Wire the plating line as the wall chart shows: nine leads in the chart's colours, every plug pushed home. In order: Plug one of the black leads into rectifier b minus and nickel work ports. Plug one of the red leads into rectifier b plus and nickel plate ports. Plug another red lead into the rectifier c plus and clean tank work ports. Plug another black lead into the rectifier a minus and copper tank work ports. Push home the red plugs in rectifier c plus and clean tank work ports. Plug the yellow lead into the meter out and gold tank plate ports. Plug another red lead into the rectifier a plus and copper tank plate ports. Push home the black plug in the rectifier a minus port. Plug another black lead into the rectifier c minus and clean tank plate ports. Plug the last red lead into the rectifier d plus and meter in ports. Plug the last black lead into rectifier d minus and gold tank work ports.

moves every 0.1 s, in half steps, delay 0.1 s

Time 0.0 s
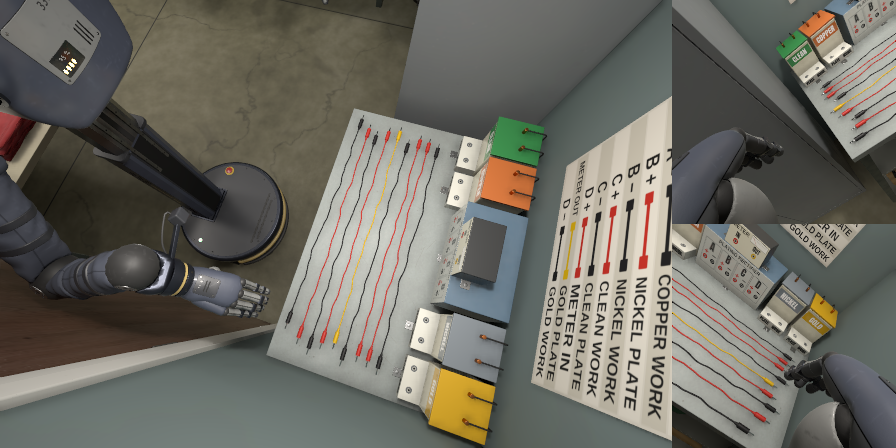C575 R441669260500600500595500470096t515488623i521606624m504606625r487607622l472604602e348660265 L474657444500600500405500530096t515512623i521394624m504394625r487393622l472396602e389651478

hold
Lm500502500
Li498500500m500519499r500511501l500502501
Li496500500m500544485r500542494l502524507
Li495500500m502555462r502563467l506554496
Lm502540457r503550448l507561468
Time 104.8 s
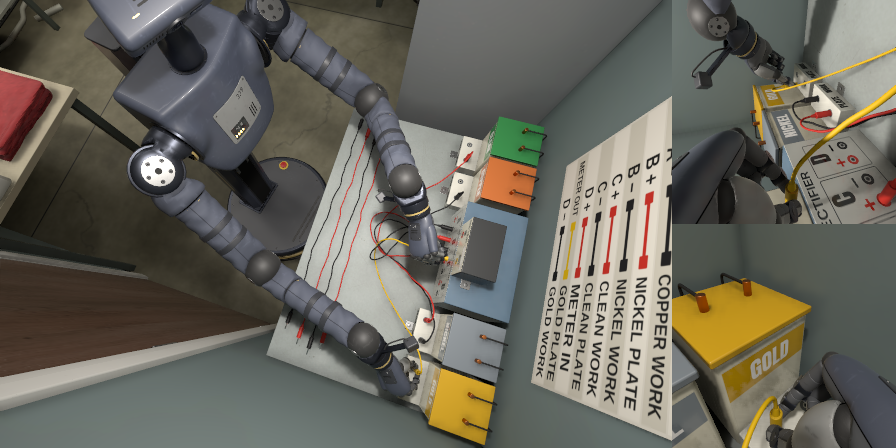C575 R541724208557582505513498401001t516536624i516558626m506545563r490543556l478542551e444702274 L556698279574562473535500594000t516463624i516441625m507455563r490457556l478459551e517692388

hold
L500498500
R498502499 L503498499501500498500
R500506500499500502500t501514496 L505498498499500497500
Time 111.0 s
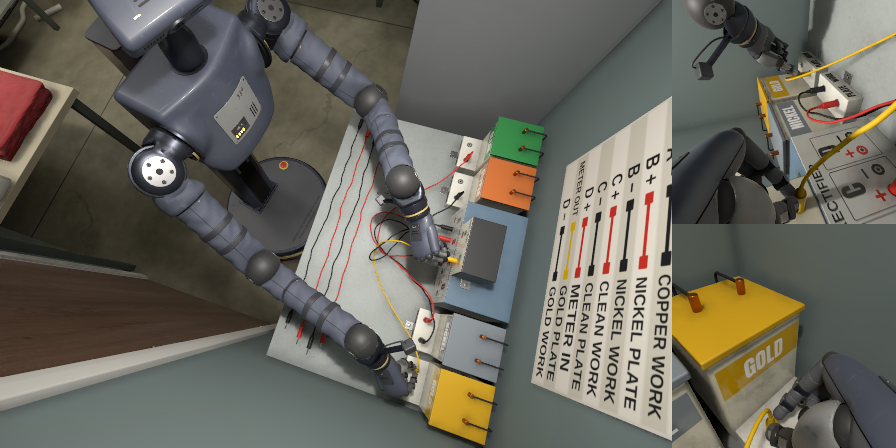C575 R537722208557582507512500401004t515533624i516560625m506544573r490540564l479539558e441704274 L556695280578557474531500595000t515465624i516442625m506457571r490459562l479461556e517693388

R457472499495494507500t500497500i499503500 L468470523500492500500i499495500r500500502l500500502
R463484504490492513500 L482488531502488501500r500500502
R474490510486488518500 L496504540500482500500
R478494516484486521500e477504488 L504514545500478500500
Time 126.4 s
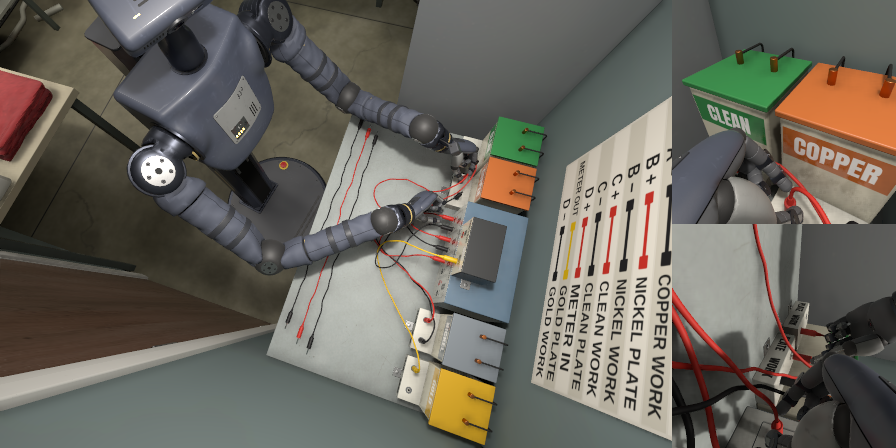C575 R566728315577558474532500595006t515532624i515562625m506543575r490541565l479539560e448705281 L587722344526582449410501456006t515469624i515439626m507456574r490459566l479461560e501718410

Li500499500
Rr500500501
Rt500505500i500496500 Lt500495500i501505500
R503500499 L500502500
R504500500501500498500t500505500i500495500 L500504500i500506500
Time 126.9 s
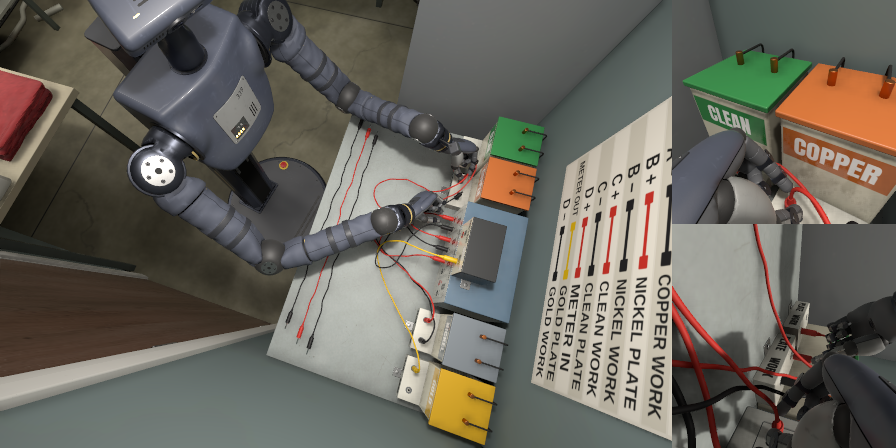C575 R566728314577558474532501595002t515535624i516560625m506543575r490540566l479539560e448705281 L587722344526582449410501456001t515465624i516442626m507456574r490460566l479461559e501718410

R504500500t500504500i500495500 L500506500499500502500t500496500i500506500
Rt500504500i500495500 Lt500496500i501506500
Rt500501500i500499500 Lt500499500i501503499
Rt501509497i502490497m500500499r500500499l500500499 Lt501490497i502513496m500500499r500500499l500500499
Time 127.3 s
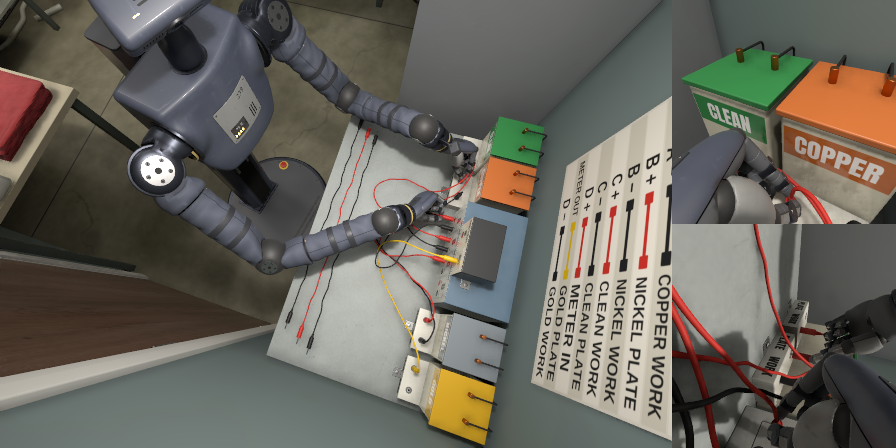C575 R567728314578557474532500595000t515538625i516557626m506543575r490540566l479539560e448705281 L587722344525582448410500456000t515463625i516445627m507456574r490460566l479461559e501718410

R503502499t502518493i503481492m501500497r500500497l500500497 Lt502480493i504521492m500500497r500500497l500500497
R507500499t503524490i505476489l501500497 L501508498t503474490i505526488l501500497
R513498495m500500497r500500497 L499520497m500500497r500500497
R521498492m500500497r500500497l501501497 L498532499m500500497r500500497l501499498
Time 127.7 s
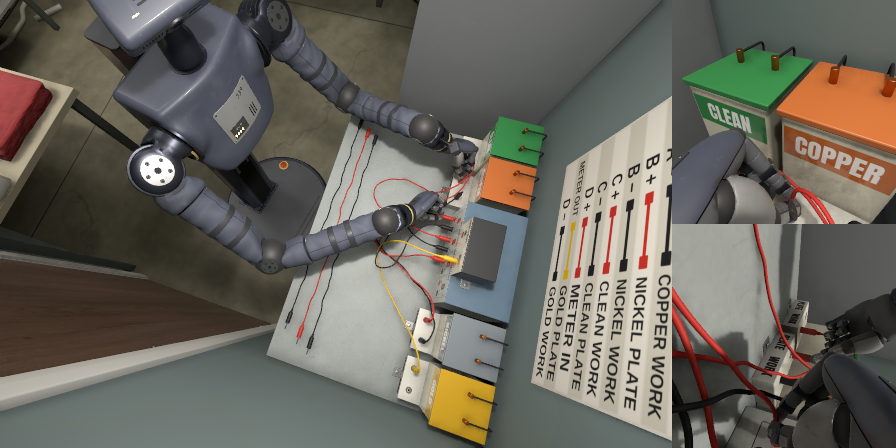C575 R567727315578557474532500595000t516539624i516555625m507543572r490540563l479539557e449704282 L587722344526581448410500456000t515462625i516447626m507456571r490460563l479461557e500718411

R529500489m500500497 L500546500m500500497l500500498
R534504487t501522491m500500497r500500497l500500498 L503554499m500500497r500500497l500500498
R536510483t500519492i503482492m500500497r500500497l500500498 L503558497m500500497r500500497l500500498
R531512485 L502554495
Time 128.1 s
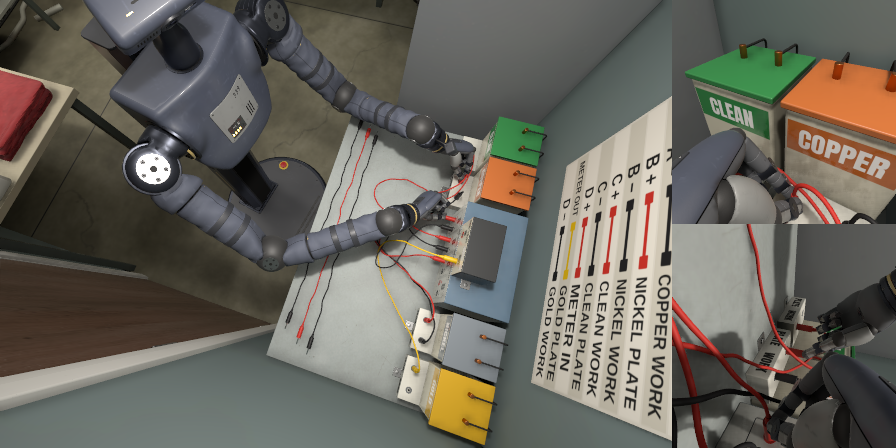C575 R570725314578557474532500595000t518543623i517551624m506543568r490540560l479540554e452701283 L586724345528580447410502456000t518462625i516446626m507456567r491460559l479460554e499719411

Rt500519492i504481491m500500497r500501497l500501498 L502554495t500479491i505523490m500500497r500499498l500499498
R513518495t501517493i503483492m500500497 Lt499483494i503518493
Rt501512496i502488495m500501498l500501499 Lt498488496i502513496m500500499r499498500
Rt500506498i501493497m500501500r500501500l500501500 Lt497491497i500510497m500500502r499499501l500500501
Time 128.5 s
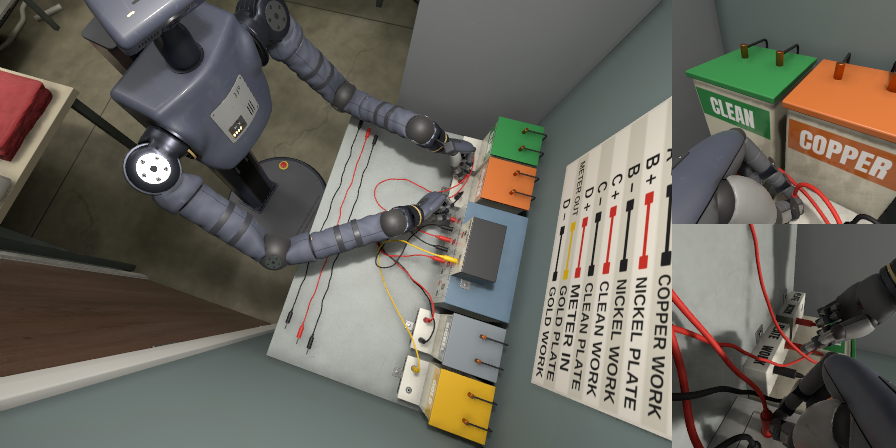C575 R572725313578556474532500595000t516542623i517552625m506544564r490541557l478541552e453701283 L587725345528580447410502455000t520462625i519446626m507456564r490459558l479459552e499720412

Rt500504498i501495498m500500502r500501502l500500502 Li499511496m500500503r500500502l500500502
Rm500500503r500500503l501499503
Rm500500503r500500503 Lm500500503r500500502l501501502
Rt501505499m500500503 L499548493
